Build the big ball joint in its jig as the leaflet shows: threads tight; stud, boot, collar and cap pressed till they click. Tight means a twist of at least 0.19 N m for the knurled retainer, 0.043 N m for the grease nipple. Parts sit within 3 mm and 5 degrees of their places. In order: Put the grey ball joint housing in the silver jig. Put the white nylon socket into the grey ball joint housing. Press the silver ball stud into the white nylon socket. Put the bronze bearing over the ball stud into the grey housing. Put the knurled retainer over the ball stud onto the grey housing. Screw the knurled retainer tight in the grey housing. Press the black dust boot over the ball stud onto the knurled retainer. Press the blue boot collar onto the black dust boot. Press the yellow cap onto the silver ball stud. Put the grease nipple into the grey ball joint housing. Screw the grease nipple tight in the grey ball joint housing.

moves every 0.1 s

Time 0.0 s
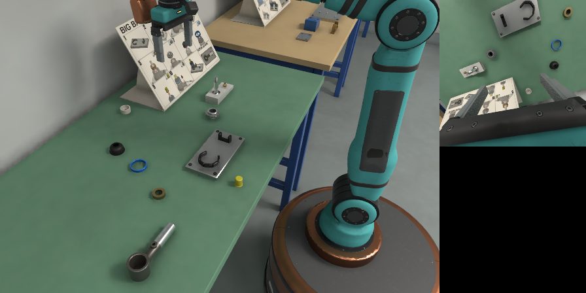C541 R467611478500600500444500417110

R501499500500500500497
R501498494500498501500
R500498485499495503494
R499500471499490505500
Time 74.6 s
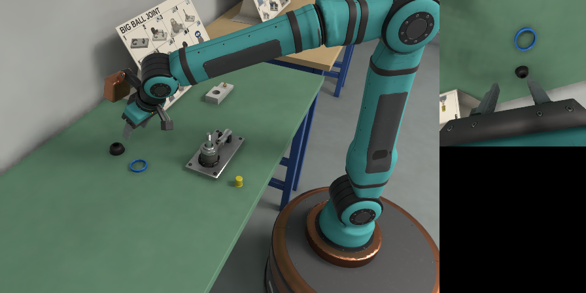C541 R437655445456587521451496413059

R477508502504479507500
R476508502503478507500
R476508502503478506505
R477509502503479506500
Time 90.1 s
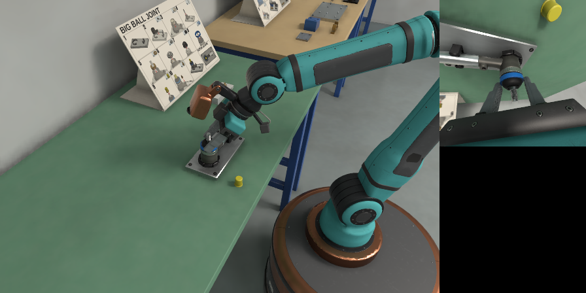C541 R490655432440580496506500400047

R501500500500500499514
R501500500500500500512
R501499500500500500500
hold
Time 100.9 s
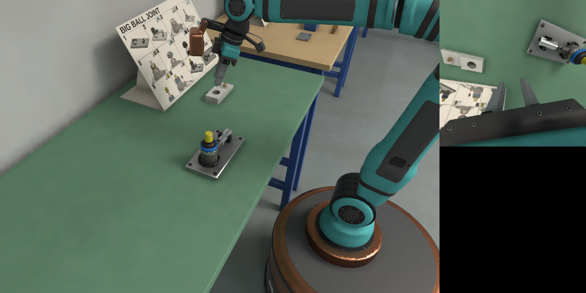C541 R497637486472596497506499400029

R510522561502501490500
R510524560501501490500
R509525559501500489500
R509527558501500489500
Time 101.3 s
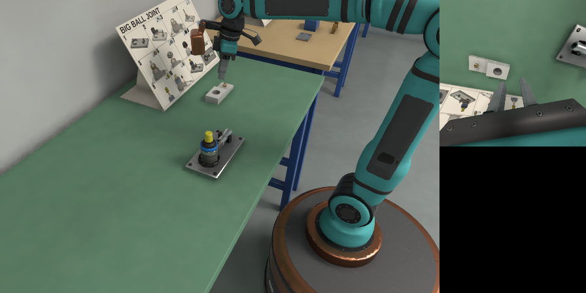C541 R500645508484599498505499400029

R509529557501500490497
R509531553502500490500
R509532547502500491500
R506530534501500493507
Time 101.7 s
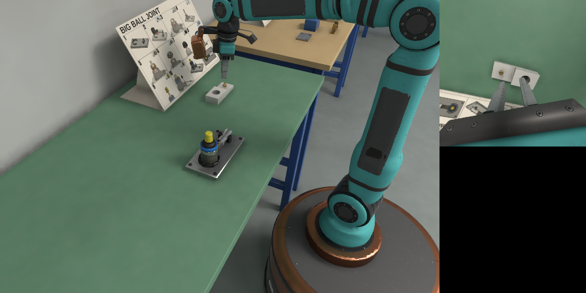C541 R502656527496600499505499400029

R504525521501500496500
R502515509501500498500
R502506503
R501501500
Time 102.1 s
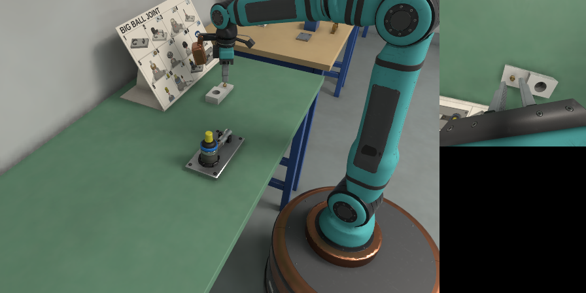C541 R503663533500600500505500400026

hold
hold
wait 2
R500505500500500500503
R500510500500499500496
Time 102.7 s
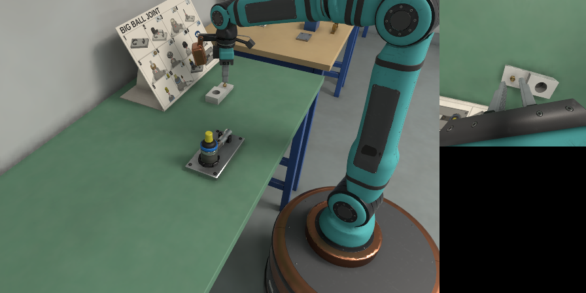C541 R503663533500600500505500400029

R500516500
R500516499
R500513499
R501508499
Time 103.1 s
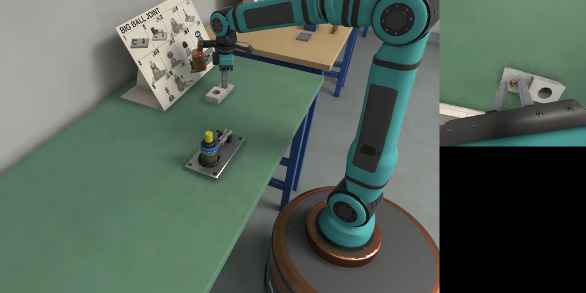C541 R503669533500600500506500400022

R501504499
hold
hold
R501499500500500500478
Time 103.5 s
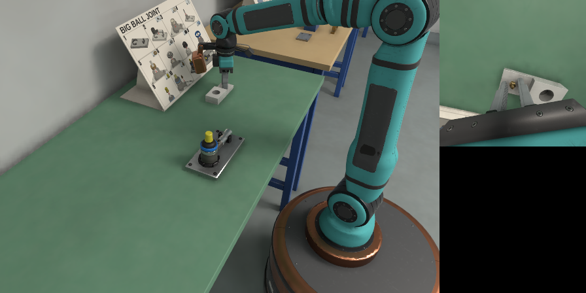C541 R503671533500600500506500400022

hold
hold
R500498499
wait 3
R501495499
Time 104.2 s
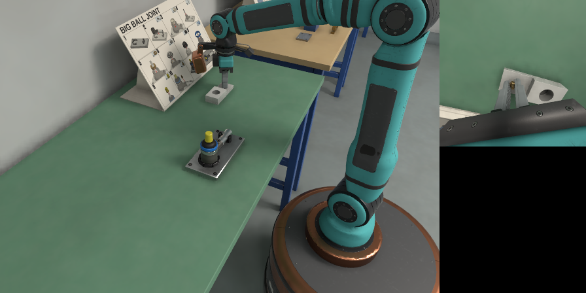C541 R503671533500600500506500400011

R501492499
R501488498500499500500
R500487494500497500500
R499485482500494500500
